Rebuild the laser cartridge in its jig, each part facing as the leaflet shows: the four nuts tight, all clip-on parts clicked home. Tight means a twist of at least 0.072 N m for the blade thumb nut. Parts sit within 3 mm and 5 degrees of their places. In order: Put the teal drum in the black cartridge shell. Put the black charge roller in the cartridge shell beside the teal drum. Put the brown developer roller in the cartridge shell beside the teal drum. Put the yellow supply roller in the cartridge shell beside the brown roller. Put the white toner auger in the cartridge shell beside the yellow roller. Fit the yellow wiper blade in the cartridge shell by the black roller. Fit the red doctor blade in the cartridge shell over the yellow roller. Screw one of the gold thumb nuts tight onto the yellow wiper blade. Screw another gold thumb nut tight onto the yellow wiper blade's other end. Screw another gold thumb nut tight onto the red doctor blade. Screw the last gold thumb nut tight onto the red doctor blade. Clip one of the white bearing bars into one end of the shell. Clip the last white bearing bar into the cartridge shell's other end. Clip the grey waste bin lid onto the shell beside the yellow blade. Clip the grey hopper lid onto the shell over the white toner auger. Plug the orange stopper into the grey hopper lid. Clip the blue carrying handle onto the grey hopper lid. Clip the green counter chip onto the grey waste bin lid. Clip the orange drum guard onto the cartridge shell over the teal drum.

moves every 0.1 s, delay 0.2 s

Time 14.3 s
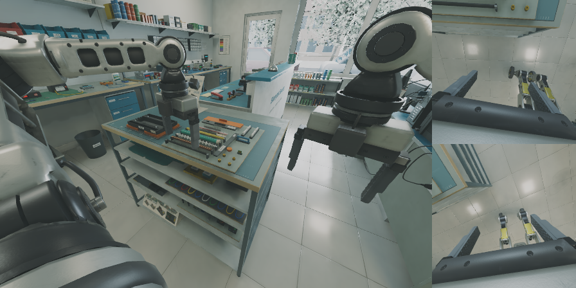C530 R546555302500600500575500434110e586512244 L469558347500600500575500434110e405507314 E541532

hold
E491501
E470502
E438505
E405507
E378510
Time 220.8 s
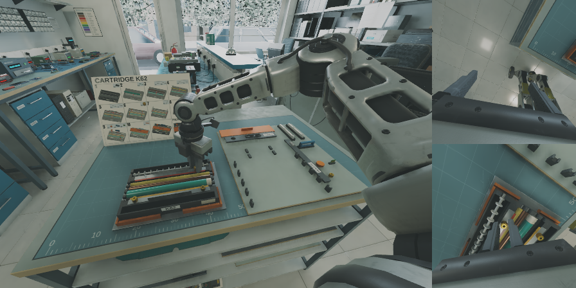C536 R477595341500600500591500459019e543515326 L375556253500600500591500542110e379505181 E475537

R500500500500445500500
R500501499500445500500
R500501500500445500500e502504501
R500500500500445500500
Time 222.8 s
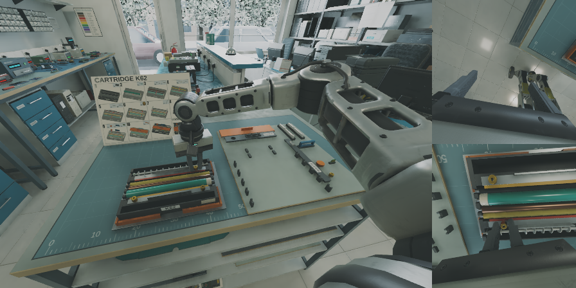C536 R477595341500600500416500445019e546525328 L375556253500600500591500542110e379505181 E475537

R500500500500457500500
R500501500500479500500
R500500500
hold
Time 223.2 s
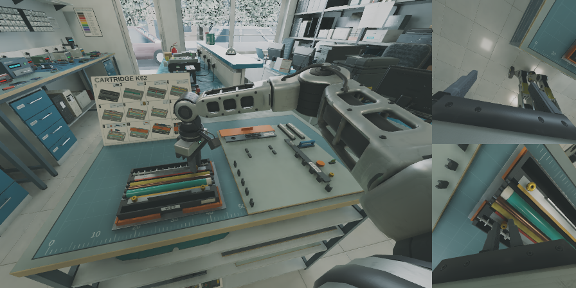C536 R477595341500600500461500408019e547526328 L375556253500600500591500542110e379505181 E475537

hold
R500500500500501500481
hold
hold
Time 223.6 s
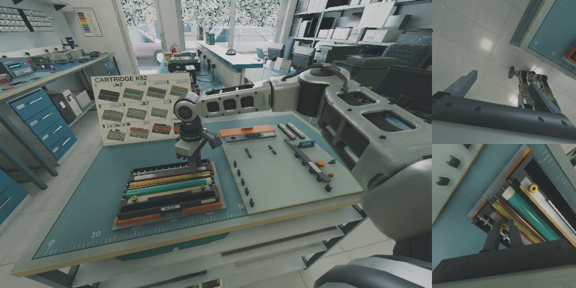C536 R477595340500600500461500408013e547526328 L375556253500600500591500542110e379505181 E475537

hold
R500500500500512500500
R500500500500534500500e498497500
R500500500500549500500
R500500500500554500500e498497500
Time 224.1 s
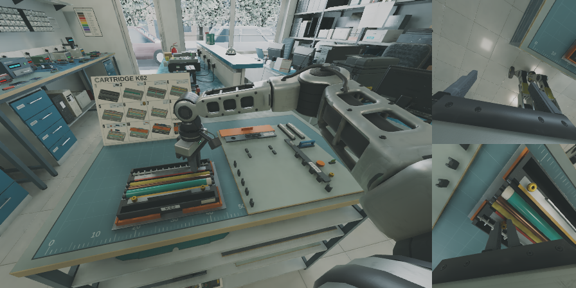C536 R477595340500600500449500414013e546526328 L375556253500600500591500542110e379505181 E475537

R500500500500555500500
R500500500500555500500e500494499
R500500500500555500500
R500500500500555500500
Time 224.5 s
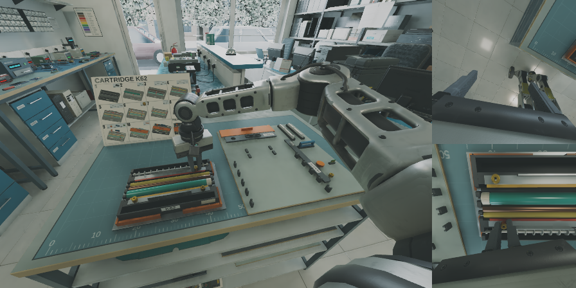C536 R477595340500600500402500478013e546525328 L375556253500600500591500542110e379506181 E475537

R500500500500555500500e500495499
R500500500500555500500
R500500500500555500500
R500500500500555499500e498494499
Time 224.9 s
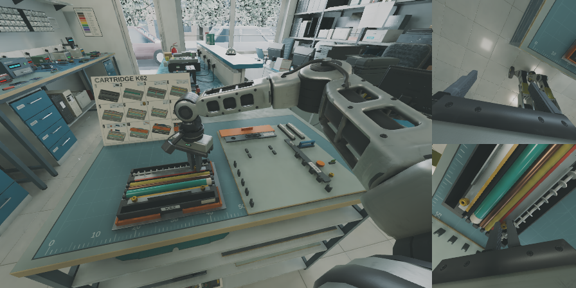C536 R477595340500600500418500557013e546523327 L375556253500600500591500542110e379505181 E475537

R500500500500555499500
R500500500500555500500
R500500500500555500500e499494499
R500500500500555500500
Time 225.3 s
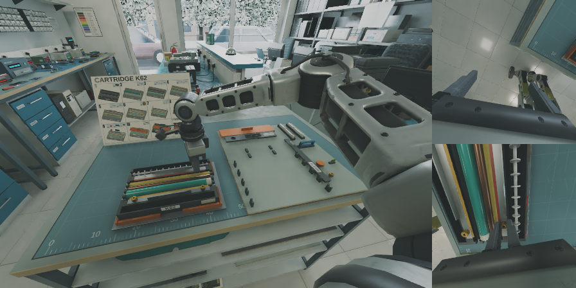C536 R477595340500600500486500599013e545521327 L374556253500600500591500542110e379505181 E475537

R500500500500555500500
R500500500500555500500e497495499
R500500500500556500500
R500500500500556500500
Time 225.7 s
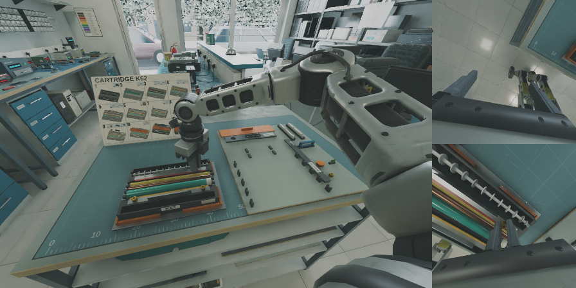C536 R477595340500600500563500578013e545519327 L375556253500600500591500542110e379505181 E475537

R500500500500556500500e496494499
R500500500500556500500
R500500501500555500500e496492498
R500500500500555500500
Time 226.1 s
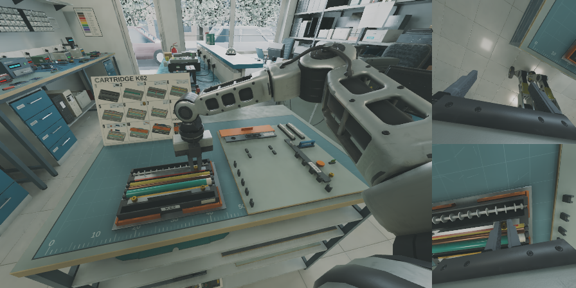C536 R477595340500600500600500505013e544517326 L374556253500600500591500542110e379505181 E475537

R500500500500556500500
R500500500500555500500e495492498
R500500500500555500500
R500500500500556500500
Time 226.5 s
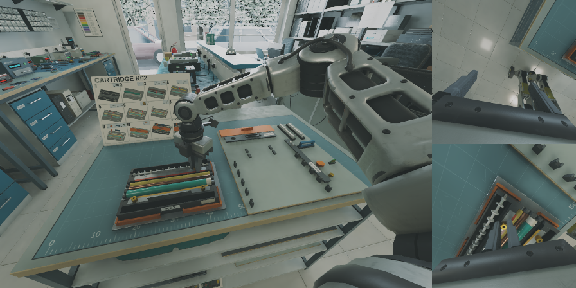C536 R477595340500600500572500430014e542513325 L375556253500600500591500542110e379505181 E475537

R500500500500544500500e495492497
R500500500500521500500
hold
R500500500500501500500
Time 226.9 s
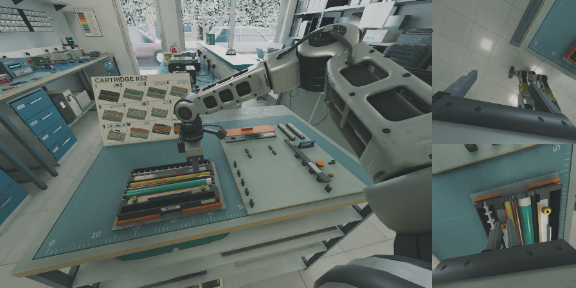C536 R477595340500600500511500401013e541510324 L375556253500600500591500542110e379505181 E475537

hold
hold
R500500500500500500510
R500500500500500500507
hold
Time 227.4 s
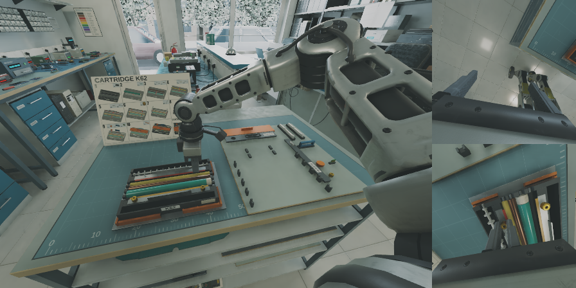C536 R477595340500600500509500400013e541510324 L375556253500600500591500542110e379505181 E475537

hold
R502494500
R506483500
R513480500500494500500
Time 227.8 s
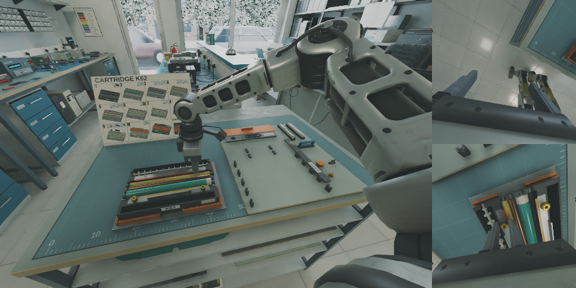C536 R477595340500600500509500400020e541510324 L375556253500600500591500542110e379505181 E475537

R523485500500483500500
R532492501500473500500
R538495501500466500500
R543498500499463499503
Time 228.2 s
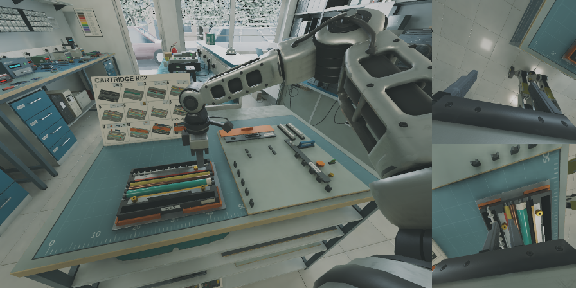C536 R485588341500600500526500403020e552508323 L375556253500600500591500542110e379505181 E475537

R546499500499462499500
R548500500500462500500
R548500500500462500500
R548500500500462500500e545523482
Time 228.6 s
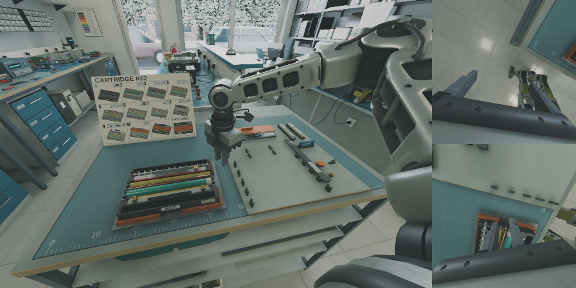C536 R504587341500600500573500432023e572512319 L375556253500600500591500542110e379505181 E475537

R548500501500462499500e544525479
R549501501500463499503
R548500500500462499500
R548499500500462499500
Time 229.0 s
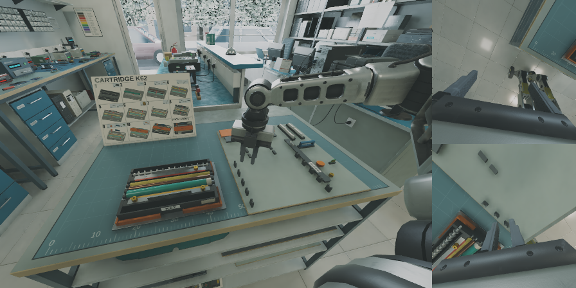C536 R525587341500600500598500482023e592522309 L374556253500600500591500542110e379505181 E475537

R548499501500462499500
R548500501499462500500
R548500500499462500500
R548500500500462499500
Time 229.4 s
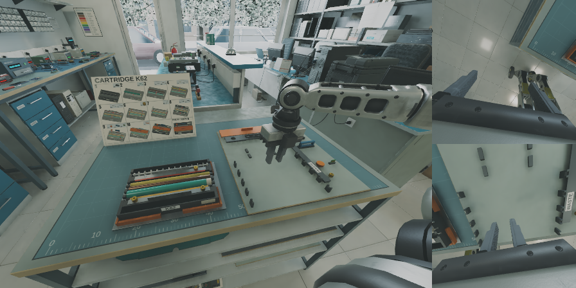C536 R546587341500600500593500538026e605530296 L375556253500600500591500542110e379506181 E475537

R548500501501462499503
R548500501500461499500e511519474
R549500500500461499500e509518476
R546501501500462500500e506516480
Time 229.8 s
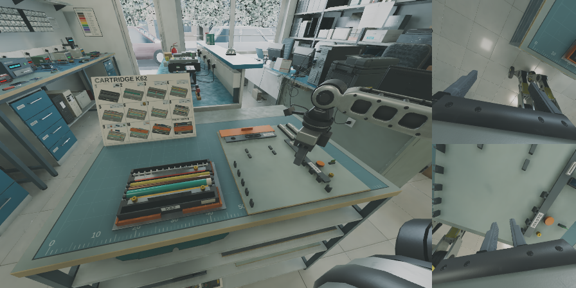C536 R567587341500600500557500582029e612539283 L375556253500600500591500542110e379506181 E475537

R543502501500462500500e504512484
R538505501500465499500e503509487
R533509500500471499500
R525513500500480499500
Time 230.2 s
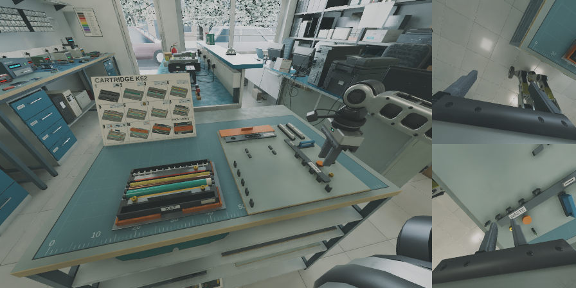C536 R587588341499600500504500600029e614545275 L374556253500600500591500542110e379506181 E475537

R516518500
R508515500500498500500
R503507500
hold
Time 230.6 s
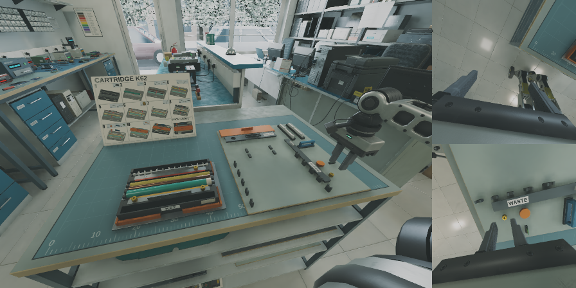C536 R596594341500600499481501598029e615546272 L375556253500600500591500542110e379505181 E475537

R500500501
hold
hold
hold
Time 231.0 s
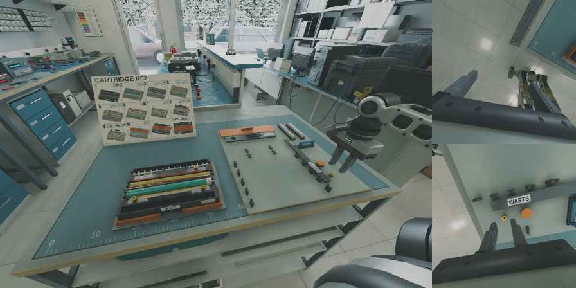C536 R597595341500600499481500598029e615546272 L375556253500600500591500542110e379505181 E475537

hold
R500507500
R500515501
R500517501
R500516501501499500500
R500514500e500503498
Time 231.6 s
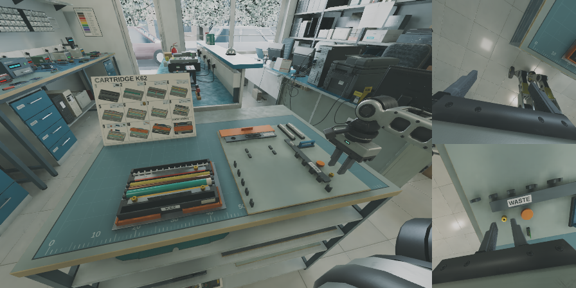C536 R597599342500600499481501598029e615545272 L375556253500600500591500542110e379505181 E475537

R500512499e500503498
R500507500e500501499
R500503500e500501500
hold
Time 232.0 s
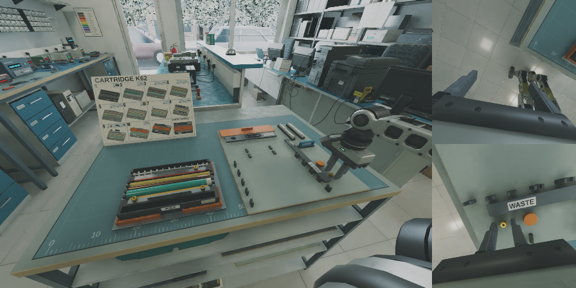C536 R597605341500600500480500598029e615546272 L374556253500600500591500542110e379505181 E475537

R500499500500500500471
hold
hold
hold
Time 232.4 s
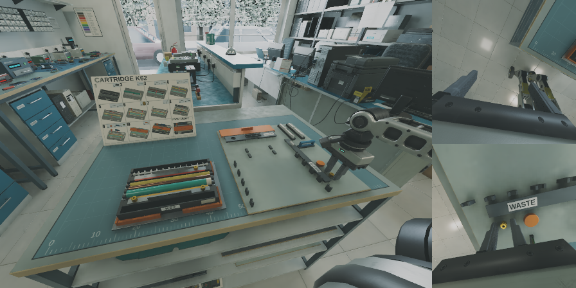C536 R597604342500600500480500598013e615546272 L375556253500600500591500542110e379505181 E475537

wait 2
R499488500
R497476500
R490469499
R481468499500498500500
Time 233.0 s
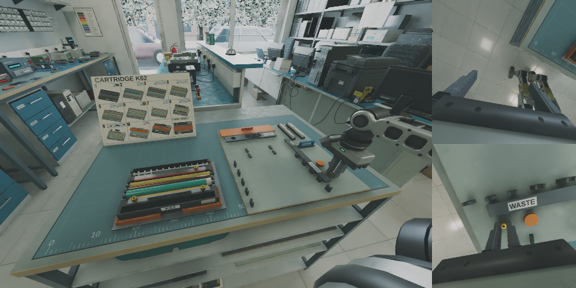C536 R596601342500600501480499598013e615546271 L374556253500600500591500542110e379505181 E475537

R469475498500492499500
R458485498499486500500
R451493498499484500500
R447498497500484500500
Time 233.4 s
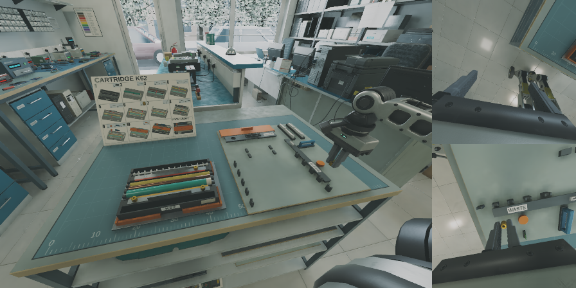C536 R586589341501600501472500596013e614543276 L375556253500600500591500542110e379505181 E475537

R446500496500484500500
R446500497500484501500
R446501497500485501500
R446501497500485501500e479477534 Le500499500
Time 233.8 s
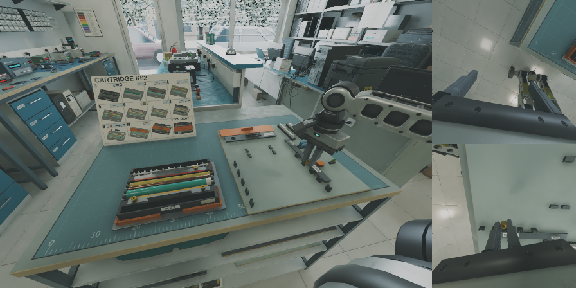C536 R563588340501600500449500586013e610536288 L375556253500600500591500542110e379505181 E475537

R446500497500485501500
R446499498500485501500
R446501497499485500500
R446500497500485500500e460479533
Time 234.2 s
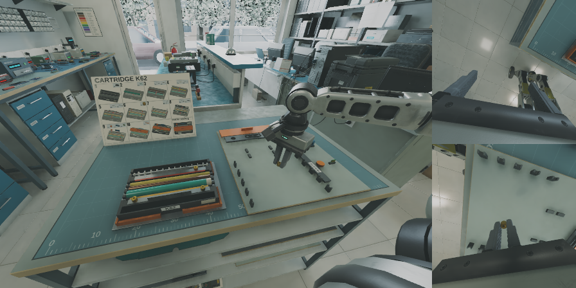C536 R540589338501600500431500572013e599526303 L375556253500600500591500542110e379505181 E475537

R446500497500485501500e457482530
R446499497500485501500e455486527
R446500497500485501500e453490524
R446500498500485501500e451494521
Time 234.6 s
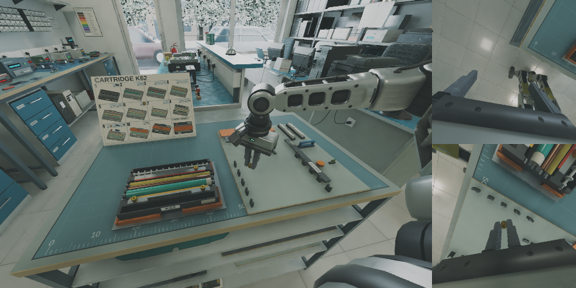C536 R516589337501600500416501555013e580518317 L375556253500600500591500542110e379505181 E475537

R446500498500484501500e450495517
R446500497501484501500
R446500497501485500500
R446500497500485500500
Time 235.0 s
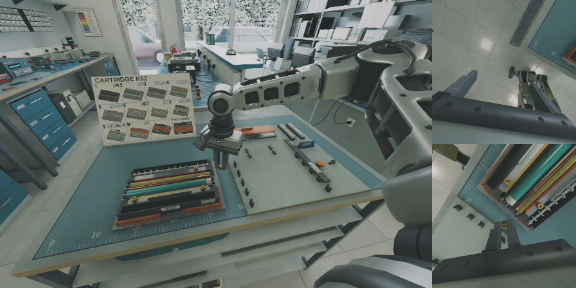C536 R492589336501600500406501534013e558516324 L375556253500600500591500542110e379505181 E475537

R446500497500485501500e449502502
R447500497500485501500
R447500497500485500500
R447501498501485500500
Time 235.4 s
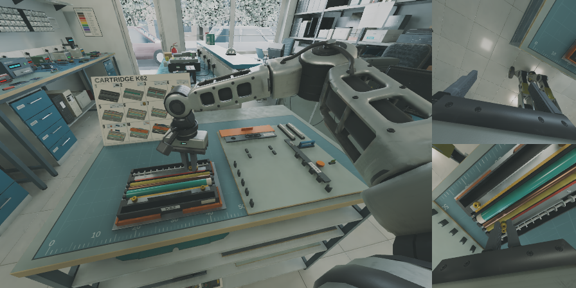C536 R468589334501600500401501511013e535517326 L375556253500600500591500542110e379505181 E475537

R449501498501486501500
R454500497500487501500e456508485
R465500498500490500500
R475500499501493500500
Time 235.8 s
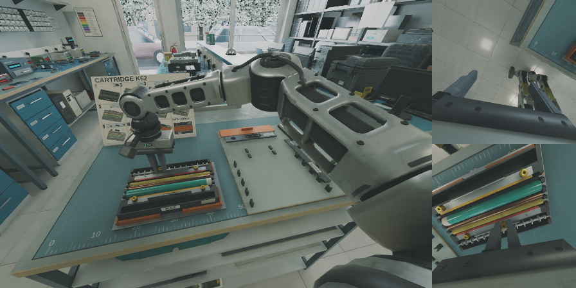C536 R446589333501600500401501489013e513522321 L375556253500600500591500542110e379505181 E475537

R488500501
R497499501500499501500
hold
hold
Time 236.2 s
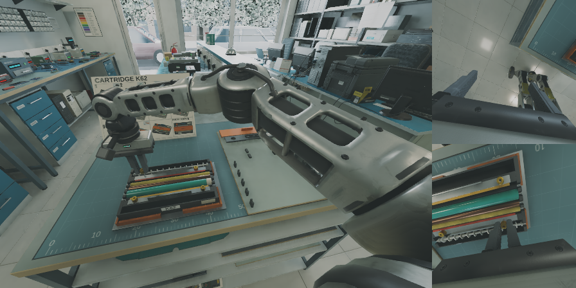C536 R437589332501600500402501481013e506524318 L375556253500600500591500542110e379505181 E475537

hold
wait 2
R500504501
R501508501
R501509501
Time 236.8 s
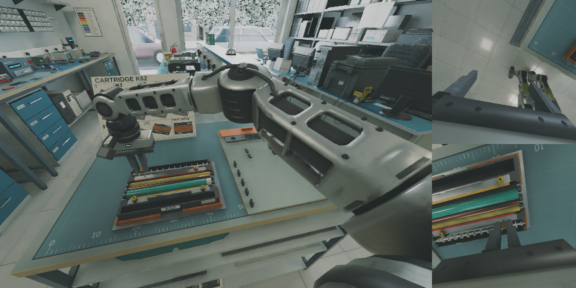C536 R437589332500600500402500480013e507524318 L375556253500600500591500542110e379505181 E475537

R500508500501500500500
R500508500
R500507500
R500504500
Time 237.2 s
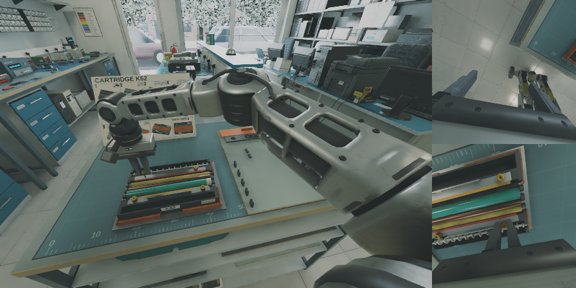C536 R437593332500600501402500480013e507526318 L375556253500600500591500542110e379505181 E475537

hold
R500501500
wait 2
R500501500500522500500
R500501500500545500500e499494498
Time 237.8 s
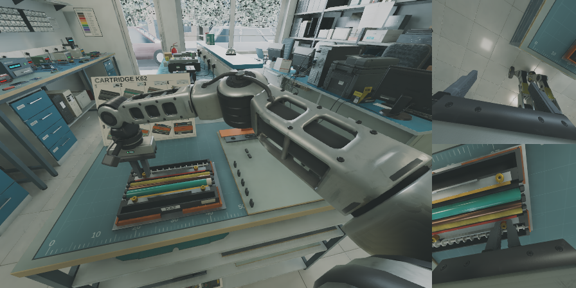C536 R437595333500600501402500480013e506527318 L375556253500600500591500542110e379505181 E475537

R500501500500553500500
R500501500500554500500
R500501500500554500500e499495498
R500501500500553500500
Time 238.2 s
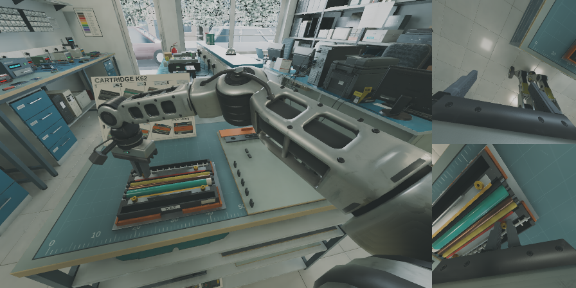C535 R437595333500600500409500542013e506525318 L375556253500600500591500542110e379505181 E475537

R499501500500553500500
R499501500500553500500e498494497
R499501501501553501500
R499501501501554500500
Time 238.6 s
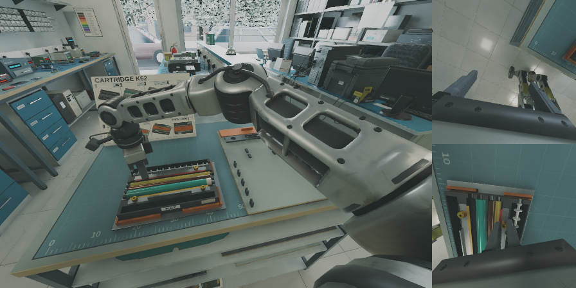C536 R437595333501600500467500594013e505523317 L374556253500600500591500542110e379505181 E475537

R499501501500554500500
R499501501500553501500e498493497
R499501501501553501500
R499501501501554500500
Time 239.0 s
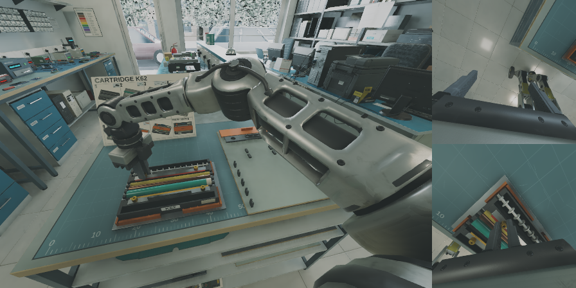C535 R437595332501600500545500589013e504521316 L374556253500600500591500542110e379505181 E475537

R499501501501554500500
R499501501501553500500e496494496
R500501501501553501500
R500501501501554501500
